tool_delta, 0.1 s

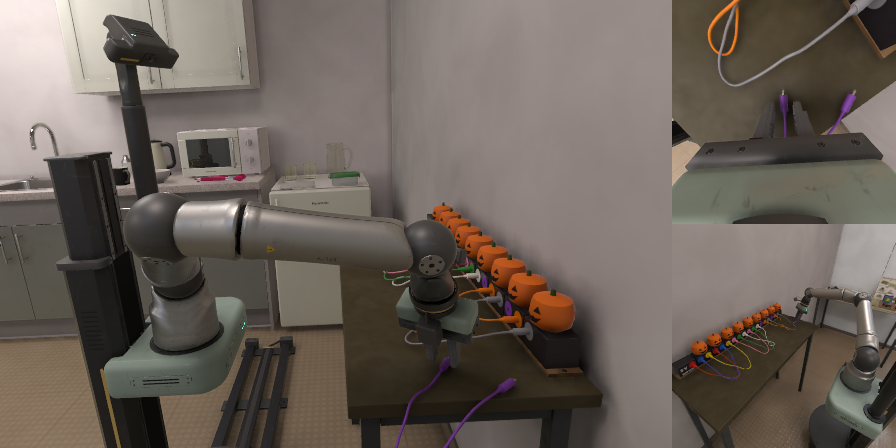R 157 388 585, 20 93 30, 84 0 -55, 25. Base. Camera 418, -1 26 97, 100 5 0

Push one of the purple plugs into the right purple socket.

R500501514500500500500 B500500500
